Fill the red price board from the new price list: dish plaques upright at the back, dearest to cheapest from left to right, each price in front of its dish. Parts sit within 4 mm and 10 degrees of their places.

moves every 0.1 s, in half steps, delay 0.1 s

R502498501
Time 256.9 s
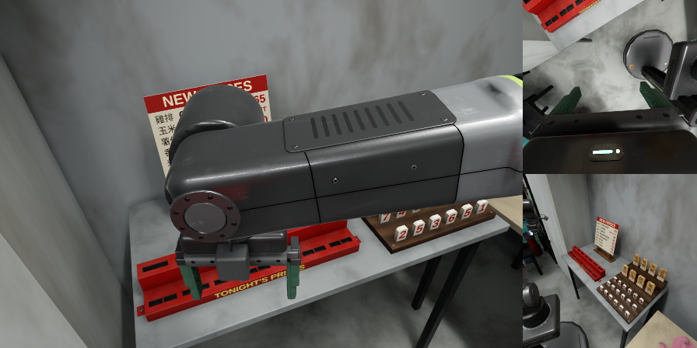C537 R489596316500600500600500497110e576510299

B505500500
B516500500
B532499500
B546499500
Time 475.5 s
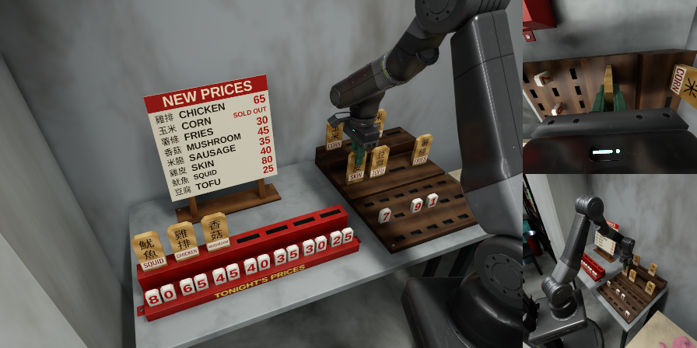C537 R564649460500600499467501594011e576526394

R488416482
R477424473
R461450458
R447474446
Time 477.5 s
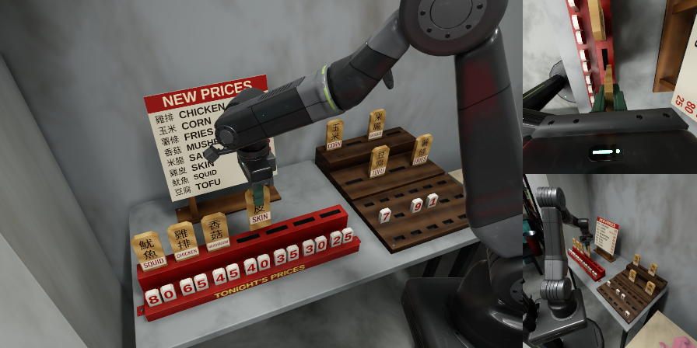C537 R486634398501600500467501594011e551522357

R473508480
R486506489
R496502495
hold
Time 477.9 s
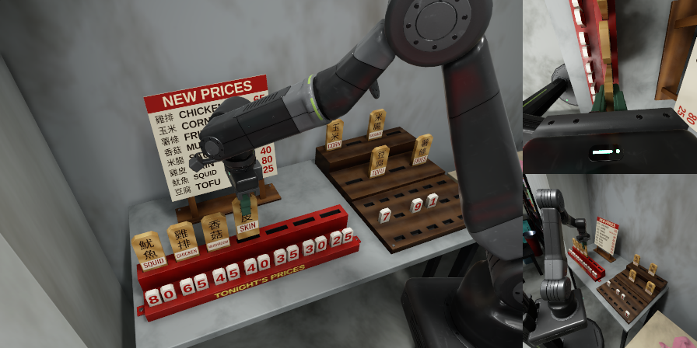C537 R483635395500600499467501594011e548523356

hold
R503500499
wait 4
R503498502
hold
hold
hold
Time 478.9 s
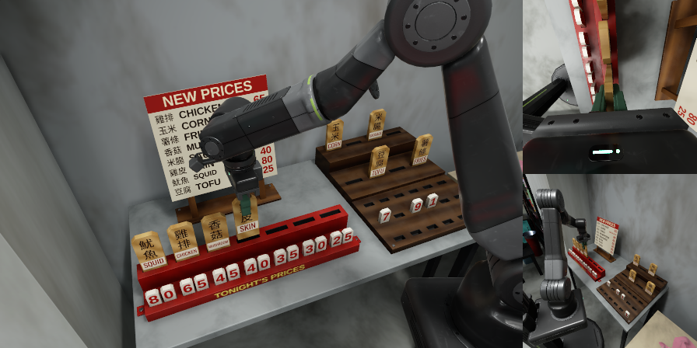C537 R483635396500600499467501594011e548523356

R502502501
R502506501
R500510500
R501510498
R503510499
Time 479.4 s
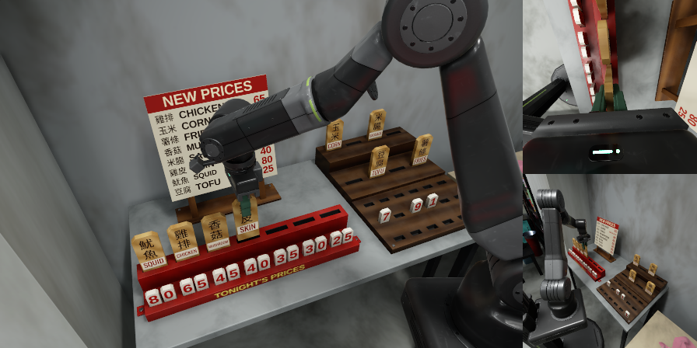C537 R483638396500600499467501594011e547524357

R503508499
R502510501
R502510501
R503510499
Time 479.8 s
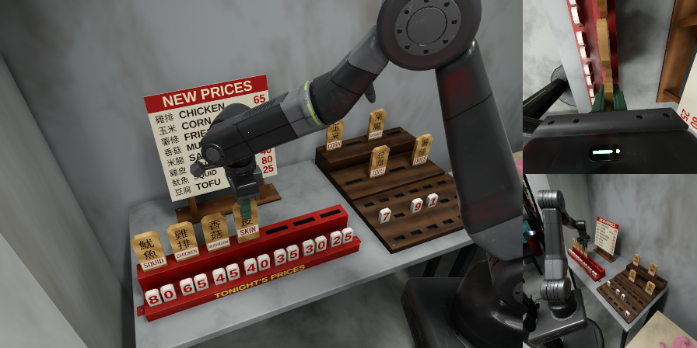C537 R483640396500600499467501594011e546525357

R501508498
R501510498
R502510501
R503508499502500501517
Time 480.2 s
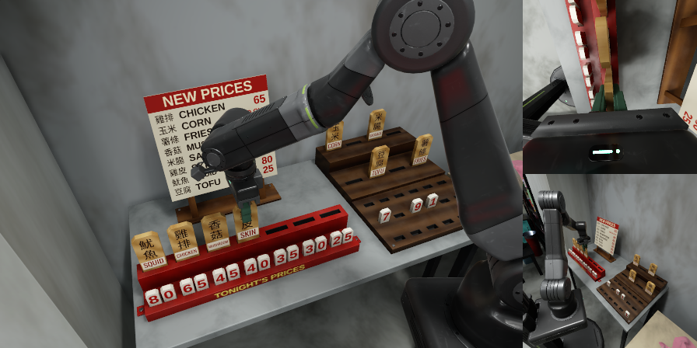C537 R483642396500600499467501594011e545526358

R503502499
R503500499500500500500
hold
hold
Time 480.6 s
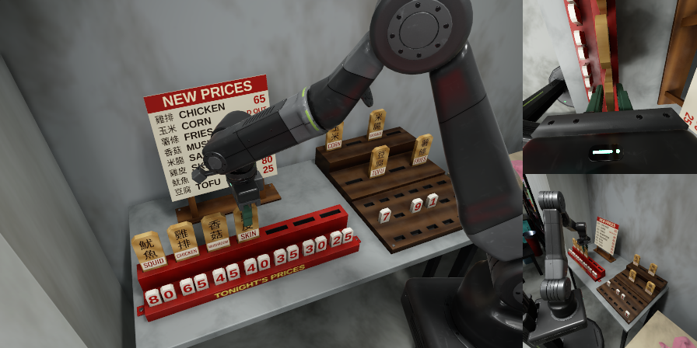C537 R483643396500600500467500594028e544526358

hold
hold
hold
hold
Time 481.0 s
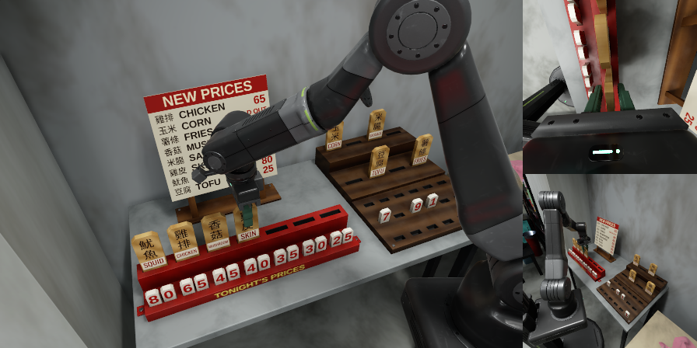C537 R483643396500600500467500594028e545526358

R500490500
R502476501
R504450500
R509432504
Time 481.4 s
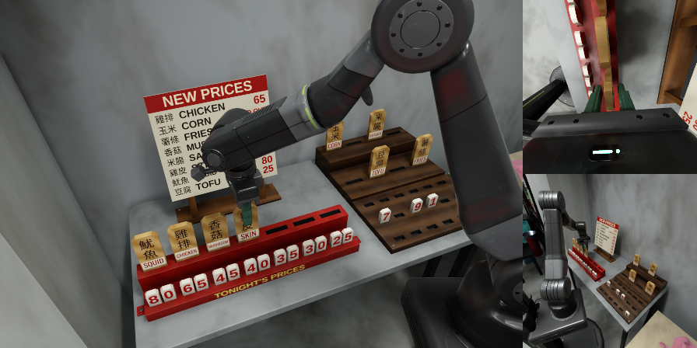C537 R483639396500600500467500594028e547524357

R520436510
R534456522
R551476535
R566490545
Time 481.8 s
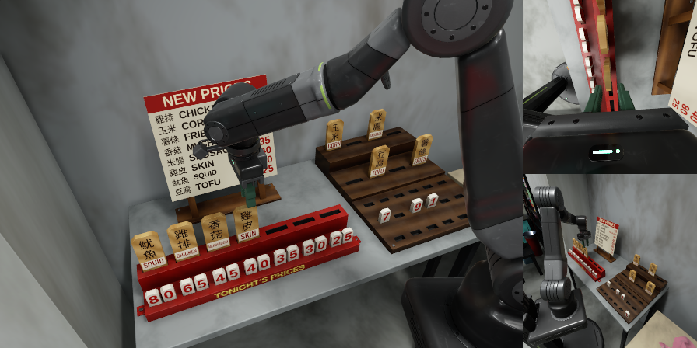C537 R488628399500600500467500594028e555519357

R582498553
R591500559
R595500564
R595498566
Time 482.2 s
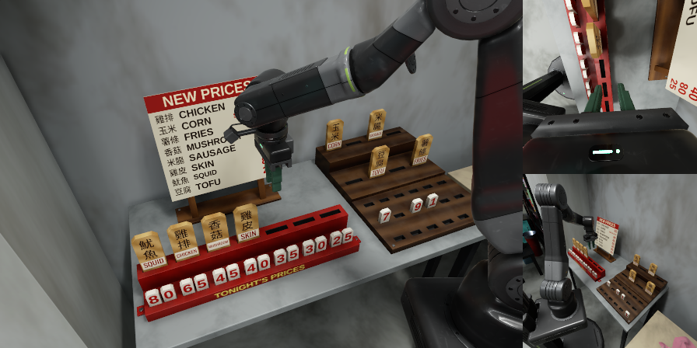C537 R508627413500600499467501594028e564516361

R595498566
R595498566
R592500571
R590500575
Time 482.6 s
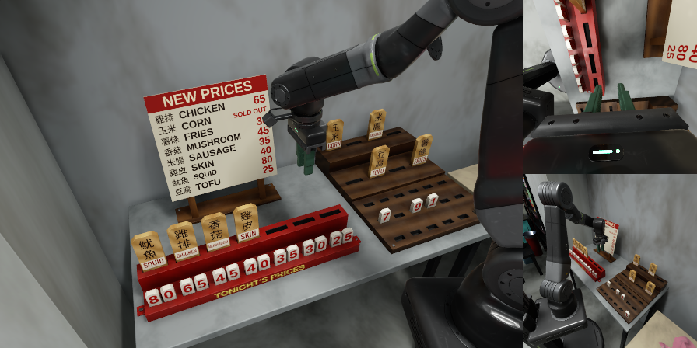C537 R526627426500600499467501594028e571515366

R587500575
R586498577
R583498582
R580498583
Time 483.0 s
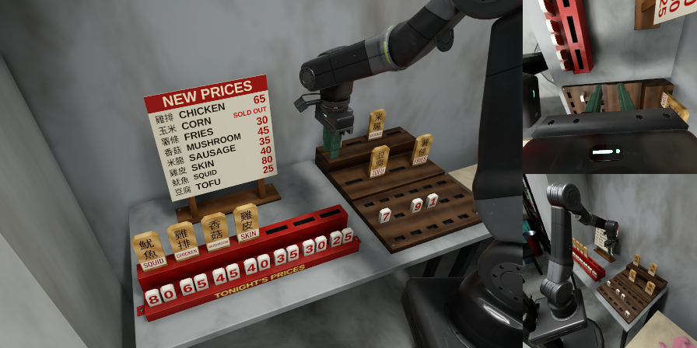C537 R544627443500600499467501594028e576517375

R576500585
R574498588
R571498589
R570498591
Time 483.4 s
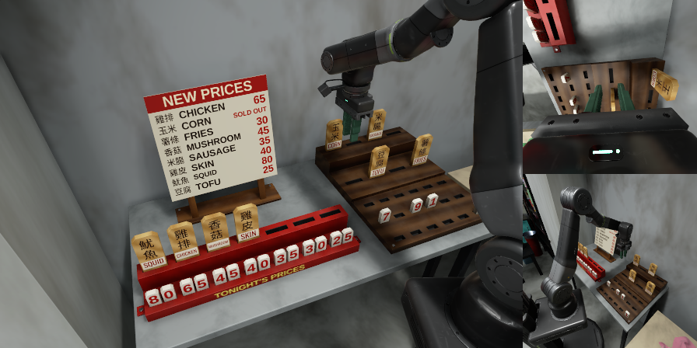C537 R561627465500600499467501594028e579522387

R567500591
R566500593
R566502593
R566502590
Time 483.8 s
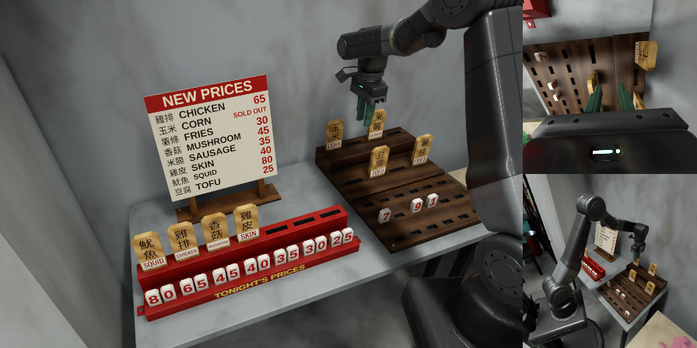C537 R575628485500600499467501594028e583530402

R563506583
R557508577
R547508564
R536508547
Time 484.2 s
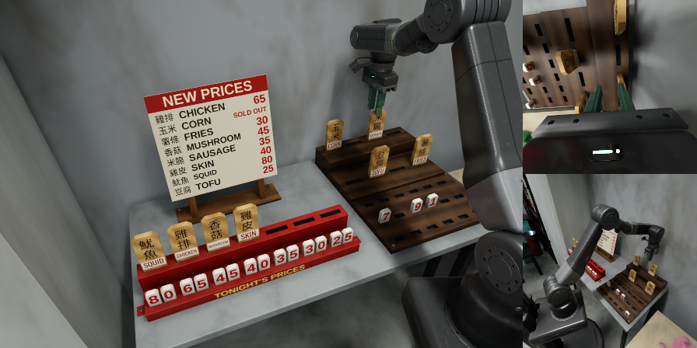C537 R586629501500600499467501594028e588541415

R522506529
R512506515
R504504505
R502500501
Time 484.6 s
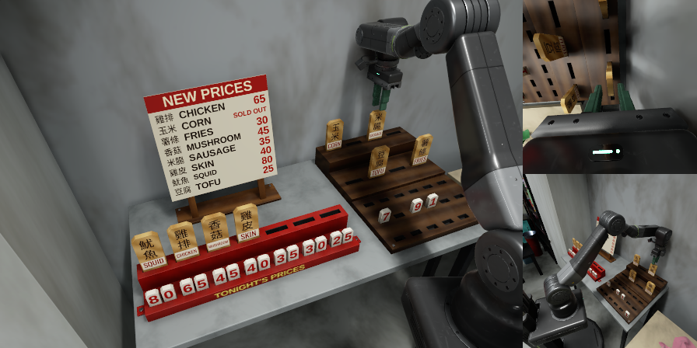C537 R591631507500600499467501594028e589544419

hold
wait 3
R499498494
hold
hold
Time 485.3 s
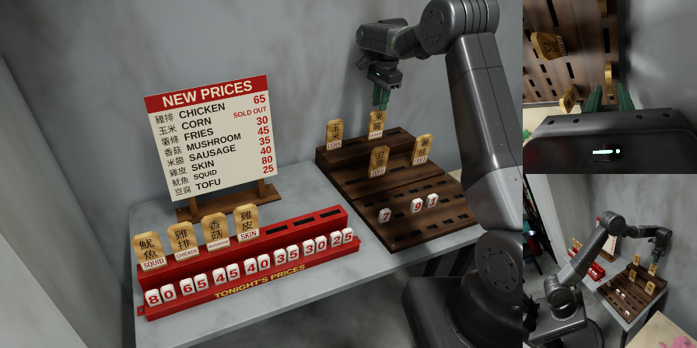C537 R590631507500600500467500594028e589544418

hold
R501508498
R501520498
R501534498
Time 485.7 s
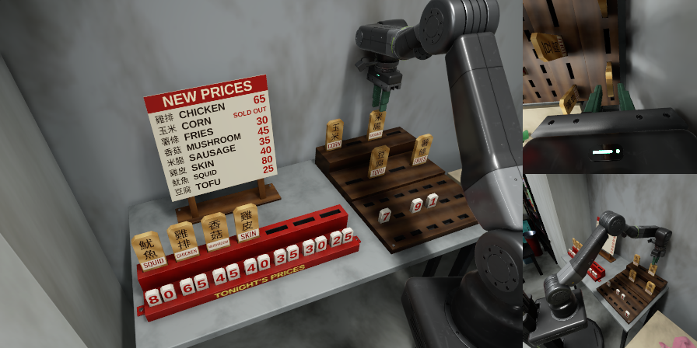C537 R590634507500600500467500594028e589545419

R501542498
R501542498
R501534498
R501522498
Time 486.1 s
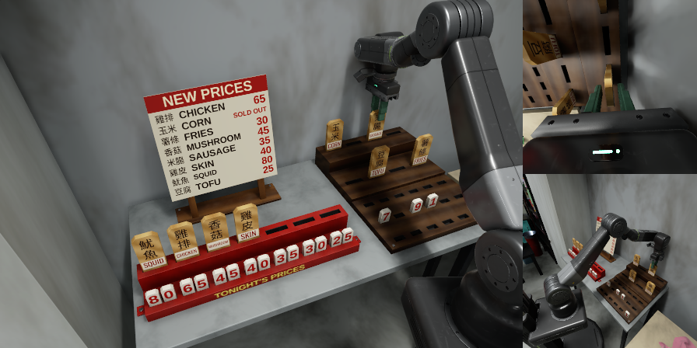C537 R590643507500600500467500594028e588548421

R500514496
hold
hold
hold
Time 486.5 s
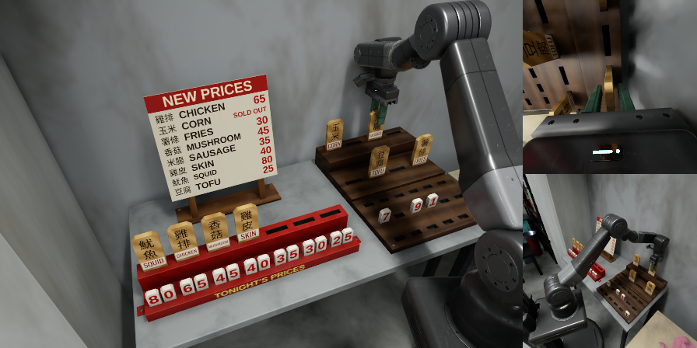C537 R590644507500600500467500594028e588548422

R500498500500500500472
hold
hold
hold
hold
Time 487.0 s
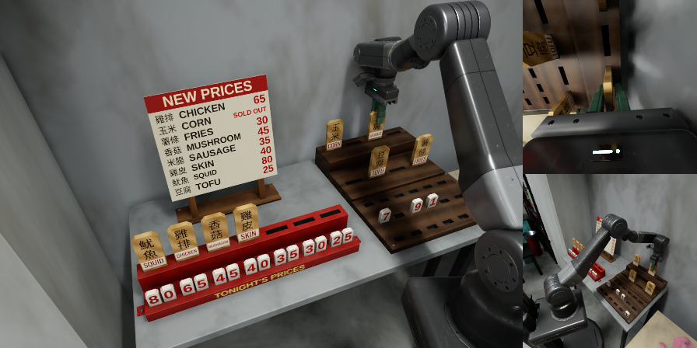C537 R590644507500600499467501594011e588548422

hold
R502494497
R502484497
R499468497
R499448497
